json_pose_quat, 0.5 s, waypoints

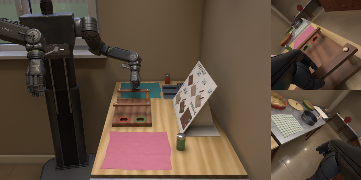R 571 13 328, 0 0 -100, 100 0 0, 81, tips 13 -10 103, 18 89 104, 3 90 105, -11 90 102, -24 88 86. L 88 453 88, 2 0 -100, -98 21 -2, 12, tips 13 -22 104, 12 -55 106, 6 -37 53, -9 -35 48, -18 -35 44. Base. Camera 1558 217 700, -91 15 -38, 18 98 -2
{"right": {"position": [0.571, 0.013, 0.328], "rotation": [0.000, -0.707, -0.707, 0.002], "gripper": 0.081, "thumb": [0.013, -0.010, 0.103], "index": [0.018, 0.089, 0.104], "middle": [0.003, 0.090, 0.105], "ring": [-0.011, 0.090, 0.102], "little": [-0.024, 0.088, 0.086]}, "left": {"position": [0.088, 0.453, 0.088], "rotation": [0.007, -0.627, 0.779, -0.005], "gripper": 0.012, "thumb": [0.013, -0.022, 0.104], "index": [0.012, -0.055, 0.106], "middle": [0.006, -0.037, 0.053], "ring": [-0.009, -0.035, 0.048], "little": [-0.018, -0.035, 0.044]}, "base": [0.000, 0.000, 0.000]}

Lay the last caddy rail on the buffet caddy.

{"right": {"rotation": [0.000, -0.707, -0.707, 0.001]}, "left": {"gripper": 0.017, "thumb": [0.013, -0.018, 0.104], "index": [0.012, -0.059, 0.106], "middle": [0.006, -0.038, 0.053], "ring": [-0.009, -0.035, 0.047], "little": [-0.017, -0.034, 0.044]}}
